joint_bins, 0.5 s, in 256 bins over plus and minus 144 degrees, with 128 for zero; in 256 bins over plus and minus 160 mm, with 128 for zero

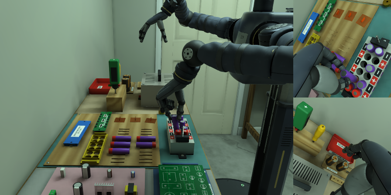R joints 100 47 -71 121 -106 98 -110, 484 -155 287, 0 0 -100, 100 0 0, 96, tips 15 -12 123, 21 106 124, 4 106 125, -13 107 122, -28 104 102. L joints 73 87 -76 129 81 -65 17, 396 321 102, -20 9 -98, -87 44 22, 5, tips 14 -33 125, 15 -62 126, 7 -44 68, -10 -41 60, -21 -41 54. Torso joints 687. Base. Camera 443 1026 430, 6 -93 -35, -100 -6 1

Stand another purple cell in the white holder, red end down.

128 128 128 128 128 128 128 255 128 128 128 128 128 128 128 128 128 128 128 128 128 128 128 126 134 127 130 128 138 125 0 128 128 128 128 128 128 128 128 128 128 128 128 128 128 128 128 128 128 128
